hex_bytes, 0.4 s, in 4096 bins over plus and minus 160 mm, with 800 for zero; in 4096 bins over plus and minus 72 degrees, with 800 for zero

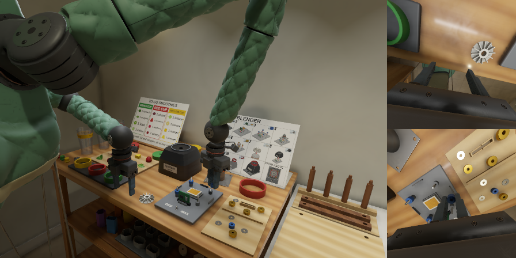R 89 434 750, 0 100 -1, 63 -1 -78, 19. L -252 476 767, 1 100 0, 84 -1 -54, 74. Base. Camera 524, 1 28 96, 100 -3 0

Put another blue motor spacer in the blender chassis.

93F640832800800800E227FB8017FE8008008005387FF801800
